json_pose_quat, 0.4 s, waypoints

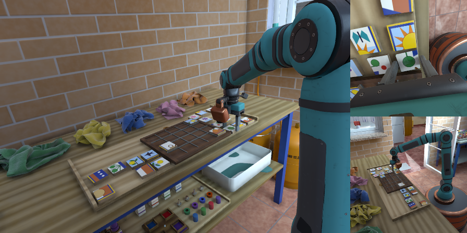R 589 -298 34, 0 0 -100, -99 -16 0, 58. Camera -20 380 457, 79 -49 -37, -55 -83 -9
{"arm": {"position": [0.589, -0.298, 0.034], "rotation": [0.000, 0.760, -0.650, -0.001], "gripper": 0.058}}

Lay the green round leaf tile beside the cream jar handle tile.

{"arm": {"position": [0.589, -0.298, 0.031], "gripper": 0.046}}
